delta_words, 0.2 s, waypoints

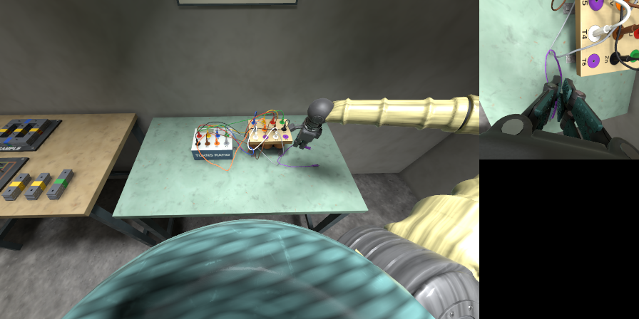R 280 615 556, -1 98 22, 35 -20 91, 6. Base. Head -16 53. Camera 809, 0 80 60, 100 0 0

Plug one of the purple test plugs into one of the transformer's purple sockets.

R left 13 up 13 away 8 tipaway 11 cw 14 tipleft 5 close 2 B500500500 E504499
